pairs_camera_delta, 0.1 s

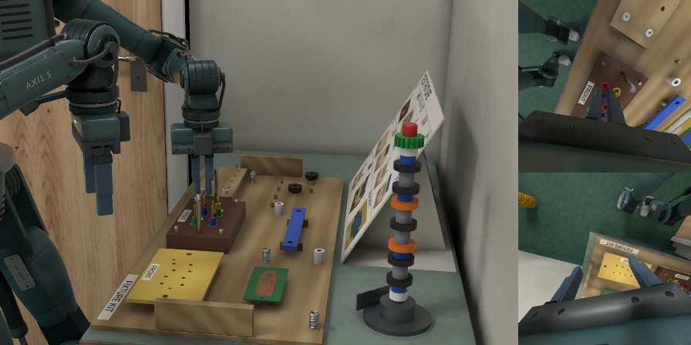R -222 31 1062, -1 95 32, -36 -30 88, 82. L -105 29 1431, 0 95 31, 99 -3 11, 10. Base. Camera 557, 1 -95 -31

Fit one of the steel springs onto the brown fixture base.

R: position x=+38 y=-6 z=+31 grip=-40 | L: position x=+1 y=-42 z=+0 rotation rx=+0.0 ry=-0.5 rz=-0.2 grip=+1 | base forward=+0 left=+0 turn_left=+0.0
